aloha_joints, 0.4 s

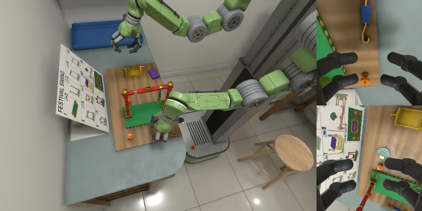R joints 1 3 57 66 51 -135 -140, 610 -208 289, 34 0 -94, -93 -17 -34, 43, tips 18 -29 131, 18 29 130, -18 29 130, -18 -29 131. L joints -4 -19 57 60 31 -100 -63, 533 163 90, 26 -2 -97, 15 99 2, 41, tips 18 33 135, 18 -24 131, -18 -24 131, -18 26 131. Torso joints 807. Base. Camera 658 455 813, -21 -51 -84, -96 26 8
[-0.075, -0.326, 1.000, 1.042, 0.540, -1.745, -1.106, 0.33, 0.018, 0.033, 0.135, 0.018, -0.024, 0.131, -0.018, -0.024, 0.131, -0.018, 0.026, 0.131, 0.022, 0.060, 0.994, 1.155, 0.887, -2.359, -2.447, 0.34, 0.018, -0.029, 0.131, 0.018, 0.029, 0.130, -0.018, 0.029, 0.130, -0.018, -0.029, 0.131, 0.807, 0.000, 0.000, 0.000]

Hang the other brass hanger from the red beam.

[-0.091, -0.325, 0.984, 1.036, 0.532, -1.719, -1.099, 0.23, 0.018, 0.023, 0.131, 0.018, -0.022, 0.130, -0.018, -0.022, 0.130, -0.018, 0.022, 0.131, 0.022, 0.060, 0.994, 1.155, 0.887, -2.359, -2.447, 0.34, 0.018, -0.030, 0.131, 0.018, 0.030, 0.131, -0.018, 0.029, 0.131, -0.018, -0.029, 0.131, 0.807, 0.000, 0.000, 0.000]
